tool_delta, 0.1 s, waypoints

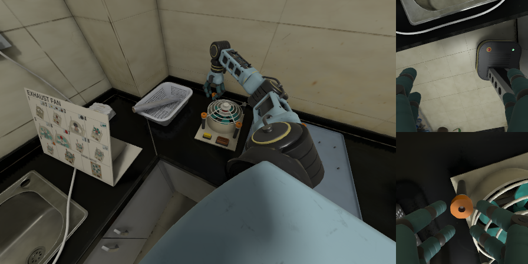R 81 450 618, -6 100 -8, 78 0 -63, 37, tips 18 -27 131, 19 26 131, -19 18 129, -19 -17 129. L -395 269 -247, 0 100 0, 67 0 74, 112, tips 19 66 131, 19 -66 131, -19 -66 131, -19 66 131. Base. Head -48 51. Camera 565, 0 78 62, 100 0 0

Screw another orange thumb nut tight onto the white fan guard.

R500502498499499490499t500501500i500500500m500506501r500491502 L500500500500500500500 B500500500 E502500
